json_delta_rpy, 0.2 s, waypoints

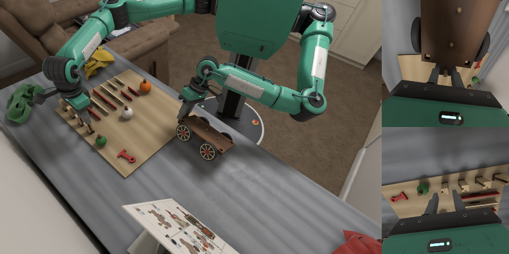R 740 -462 93, 0 1 -100, -35 -94 -1, 36. L 579 -139 79, 38 -25 -89, 83 -32 45, 28. Camera 1125 46 724, -61 -17 -78, -34 94 6

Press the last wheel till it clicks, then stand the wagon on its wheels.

{"right": {"position": {"x": 0.0, "y": 0.5, "z": 0.2}}, "left": {"position": {"x": 11.1, "y": -4.7, "z": -6.4}, "rotation": {"roll": 3.9, "pitch": 7.9, "yaw": 0.3}, "grip": 0.00}}
